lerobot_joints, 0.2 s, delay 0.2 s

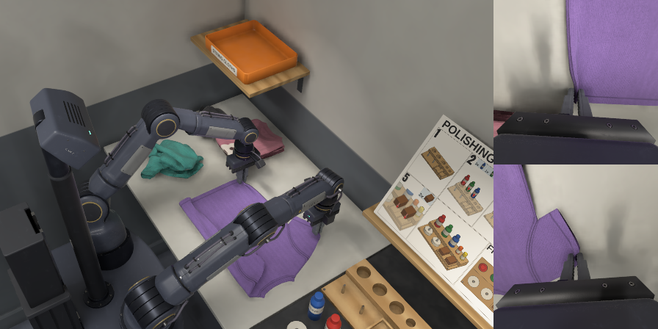R joints -5 64 0 40 -21 81 -80, 656 -174 14, -5 0 -100, 100 0 -5, 6. L joints -21 51 -22 71 -2 65 -83, 570 143 14, -5 -1 -100, -100 1 5, 7. Torso joints 401. Base. Camera -157 -914 1404, 40 57 -72, 83 -55 3
{"right_j1.pos": -5.1, "right_j2.pos": 63.9, "right_j3.pos": 0.5, "right_j4.pos": 40.2, "right_j5.pos": -20.6, "right_j6.pos": 81.1, "right_j7.pos": -79.9, "right_grip.pos": 5, "left_j1.pos": -21.3, "left_j2.pos": 51.2, "left_j3.pos": -22.1, "left_j4.pos": 71.1, "left_j5.pos": -2.4, "left_j6.pos": 65.0, "left_j7.pos": -82.6, "left_grip.pos": 7, "t1.pos": 400.7, "forward.pos": 0.0, "left.pos": 0.0, "turn_left.pos": 0.0}

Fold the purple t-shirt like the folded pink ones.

{"right_j1.pos": -5.2, "right_j2.pos": 63.2, "right_j3.pos": 0.5, "right_j4.pos": 42.0, "right_j5.pos": -20.6, "right_j6.pos": 80.3, "right_j7.pos": -79.5, "right_grip.pos": 1, "left_j1.pos": -21.4, "left_j2.pos": 50.8, "left_j3.pos": -22.1, "left_j4.pos": 72.5, "left_j5.pos": -2.5, "left_j6.pos": 64.2, "left_j7.pos": -82.5, "left_grip.pos": 2, "t1.pos": 400.4, "forward.pos": 0.0, "left.pos": -0.2, "turn_left.pos": 0.0}
